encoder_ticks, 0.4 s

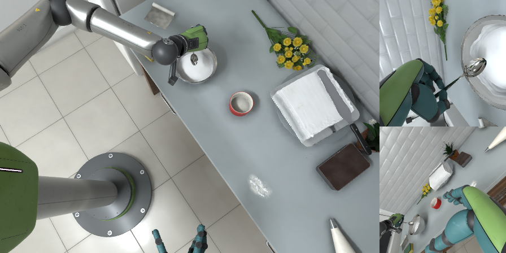R joints 11 27 -1 119 74 -62 63, 502 -122 281, 0 99 -15, 97 -3 -23, 96, tips 15 -12 123, 21 106 124, 4 106 125, -13 107 122, -28 104 102. L joints 56 60 -65 94 19 -78 20, 597 500 164, -5 75 -66, -100 1 9, 0, tips 18 -38 107, 19 -55 107, 7 -44 67, -11 -41 106, -21 -41 54. Camera 549 -17 969, 1 23 -97, 100 -9 -2
2175,2351,2039,3406,2887,1347,2761,96,15,-12,123,21,106,124,4,106,125,-13,107,122,-28,104,102,2686,2729,1309,3121,2262,1157,2272,0,18,-38,107,19,-55,107,7,-44,67,-11,-41,106,-21,-41,54

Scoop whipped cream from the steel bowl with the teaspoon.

2175,2351,2040,3406,2888,1347,2761,96,15,-12,123,21,106,124,4,106,125,-13,107,122,-28,104,102,2713,2700,1305,3049,2312,1139,2183,0,17,-41,105,20,-50,105,7,-44,67,-11,-43,108,-21,-41,53
